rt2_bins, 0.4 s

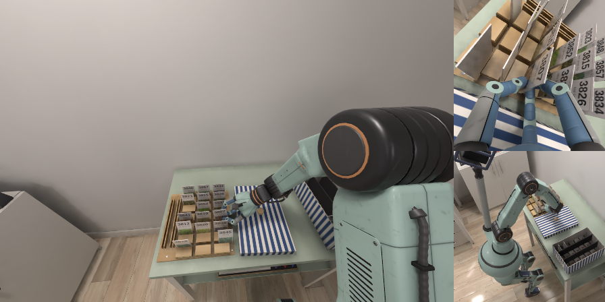R 370 184 28, 0 72 -69, 100 0 0, 3, tips 0 -13 147, 6 5 146, -6 5 146. Base. Camera 62 203 622, 77 -6 -64, -8 -100 0

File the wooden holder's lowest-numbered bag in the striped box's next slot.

0 128 128 125 128 128 128 255 128 128 128 128 128 128 128 128 128 128 128 128
